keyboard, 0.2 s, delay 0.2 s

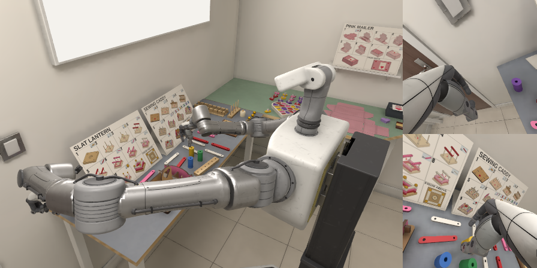R -68 790 1199, 0 100 -1, -59 1 81, 28, tips 14 21 135, 16 81 136, 7 47 80, -11 43 71. L -521 747 670, 0 100 1, 98 0 -22, 6, tips 17 -34 123, 18 -67 124, 7 -47 80, -11 -43 71. Base. Camera 1720, 1 52 85, 100 -2 0

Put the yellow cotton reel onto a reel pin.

R> d8 f6 w15 e7 L> x1
